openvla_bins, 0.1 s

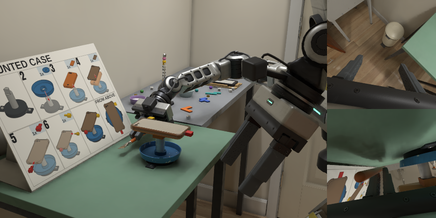R -78 73 1118, -47 67 -58, 86 18 -49, 8. L 109 89 571, -54 82 20, -13 -32 94, 82. Base. Camera 1265, 2 -95 -32

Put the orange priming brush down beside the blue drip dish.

128 128 128 128 128 128 0 128 128 128 128 128 128 191 128 128 128
